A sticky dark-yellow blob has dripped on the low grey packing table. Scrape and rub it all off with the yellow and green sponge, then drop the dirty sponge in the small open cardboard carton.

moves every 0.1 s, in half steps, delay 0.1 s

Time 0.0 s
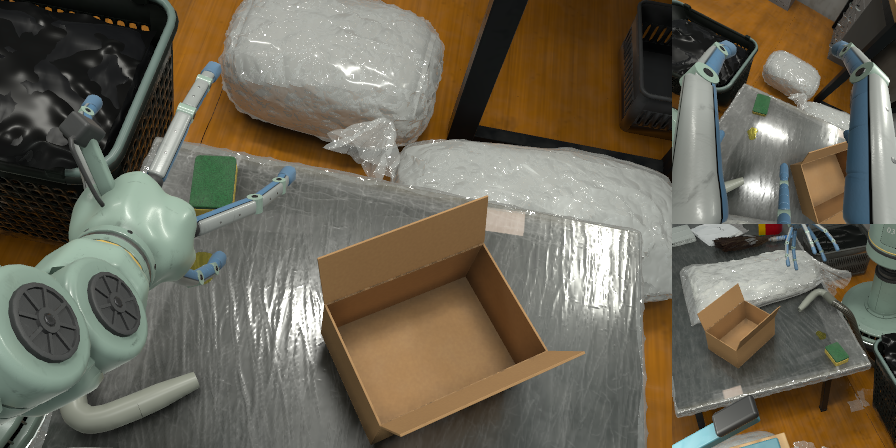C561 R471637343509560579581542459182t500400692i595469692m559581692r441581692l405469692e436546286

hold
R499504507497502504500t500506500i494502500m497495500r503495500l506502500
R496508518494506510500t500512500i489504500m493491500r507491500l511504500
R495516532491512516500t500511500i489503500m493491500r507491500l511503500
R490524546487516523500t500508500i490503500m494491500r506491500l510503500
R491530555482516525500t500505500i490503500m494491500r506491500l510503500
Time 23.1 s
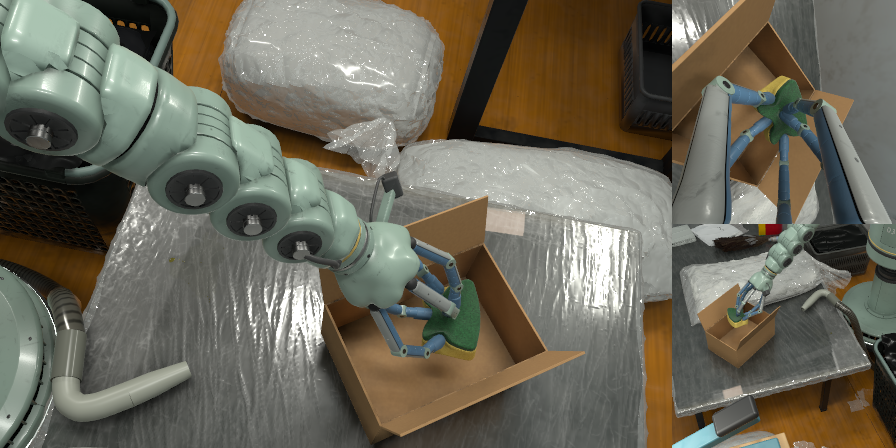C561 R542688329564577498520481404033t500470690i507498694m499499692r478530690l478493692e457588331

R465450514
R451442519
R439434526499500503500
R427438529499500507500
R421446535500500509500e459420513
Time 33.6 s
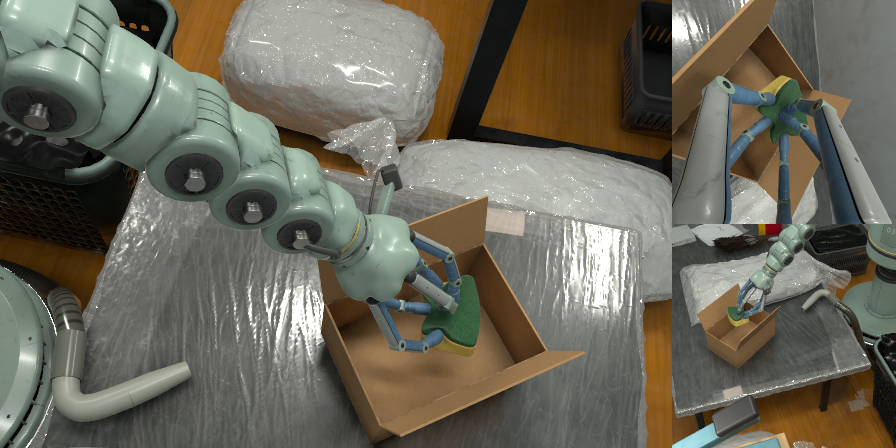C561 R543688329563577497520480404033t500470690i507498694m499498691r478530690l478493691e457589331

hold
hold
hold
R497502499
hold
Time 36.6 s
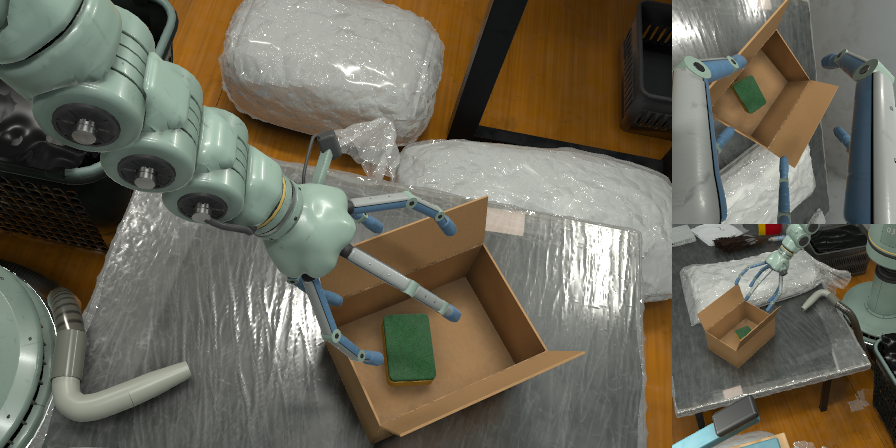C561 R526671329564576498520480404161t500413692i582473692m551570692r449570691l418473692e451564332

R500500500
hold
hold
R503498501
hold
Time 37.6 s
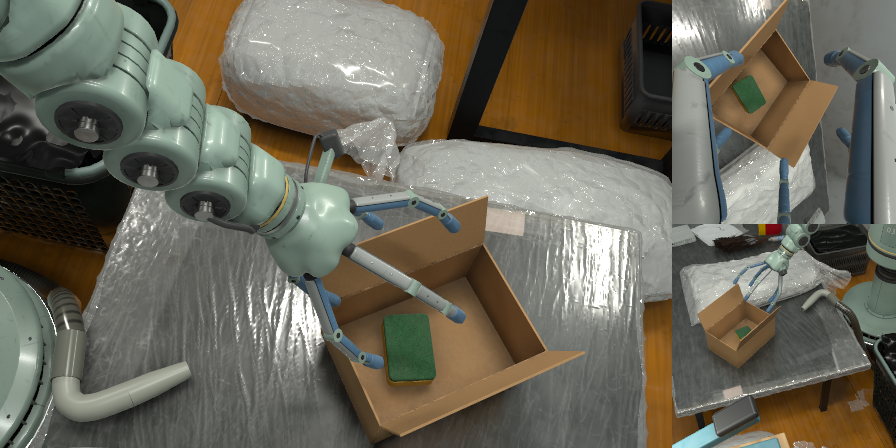C561 R526671329564577497520480404163t500412691i583473692m552571692r448571691l417473692e451564332

hold
hold
hold
hold
hold
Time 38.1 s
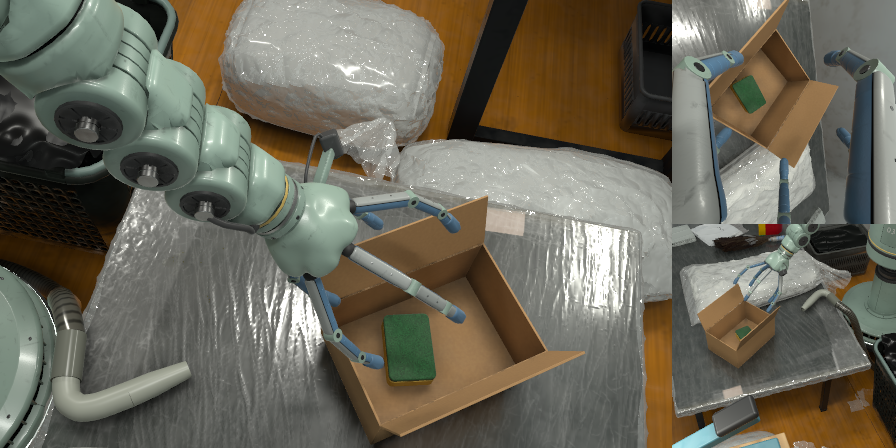C561 R526671329564577497520480404163t500412691i583473692m552571692r448571691l417473692e451564332

hold
hold
hold
hold
hold
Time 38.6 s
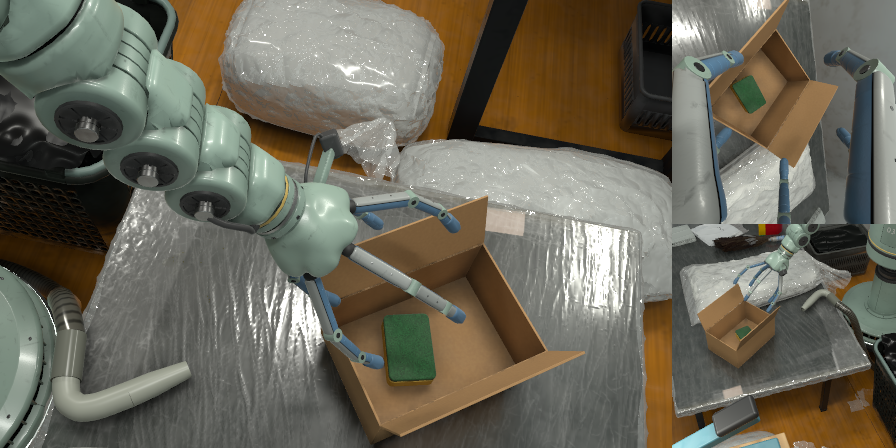C561 R526671329564577497520480404163t500412691i583473692m552571692r448571691l417473692e451564332

done
